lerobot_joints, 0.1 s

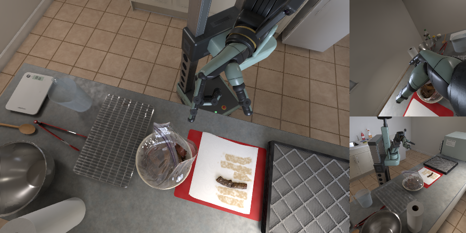R joints 63 130 70 38 1 -61 77, 361 -519 419, 85 -34 -40, -40 -92 -6, 71, tips 15 -12 123, 16 105 124, 6 44 79, -10 40 71. Torso joints 568. Camera 394 -646 697, -25 15 -96, 49 87 1
{"j1.pos": 62.6, "j2.pos": 130.0, "j3.pos": 69.7, "j4.pos": 37.9, "j5.pos": 0.7, "j6.pos": -61.1, "j7.pos": 77.3, "grip.pos": 74, "thumb_x.pos": 15.1, "thumb_y.pos": -12.2, "thumb_z.pos": 123.0, "index_x.pos": 15.7, "index_y.pos": 104.9, "index_z.pos": 124.1, "middle_x.pos": 5.9, "middle_y.pos": 43.7, "middle_z.pos": 79.3, "ring_x.pos": -10.2, "ring_y.pos": 40.2, "ring_z.pos": 71.3, "t1.pos": 568.1}

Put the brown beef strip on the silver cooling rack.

{"j1.pos": 62.6, "j2.pos": 130.0, "j3.pos": 69.7, "j4.pos": 37.9, "j5.pos": 0.8, "j6.pos": -61.1, "j7.pos": 77.3, "grip.pos": 75, "thumb_x.pos": 14.9, "thumb_y.pos": -12.0, "thumb_z.pos": 123.1, "index_x.pos": 14.7, "index_y.pos": 104.9, "index_z.pos": 124.0, "middle_x.pos": 5.9, "middle_y.pos": 43.7, "middle_z.pos": 74.3, "ring_x.pos": -10.2, "ring_y.pos": 40.2, "ring_z.pos": 66.3, "t1.pos": 568.1}
